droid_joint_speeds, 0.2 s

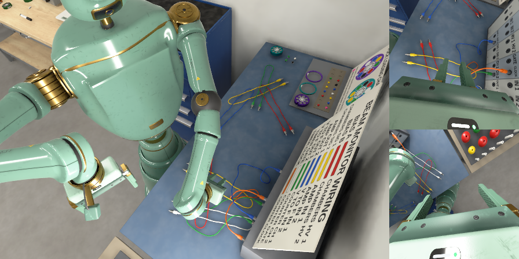R joints 120 48 -100 109 -108 115 -159, 419 -224 405, 0 0 -100, 0 -100 0, 110. L joints 78 -16 -111 35 145 -150 49, 447 71 151, -29 66 -69, 91 41 1, 28. Torso joints 427. Base. Camera 749 -115 993, -52 23 -82, 55 83 -11

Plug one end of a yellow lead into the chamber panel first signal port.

[0.00, 0.00, 0.00, 0.00, 0.00, 0.00, 0.00, 0.00, -0.01, 0.03, -0.14, -0.12, 0.54, 0.04, 0.54, 0.75, 0.000, 0.000, 0.000, 0.00]
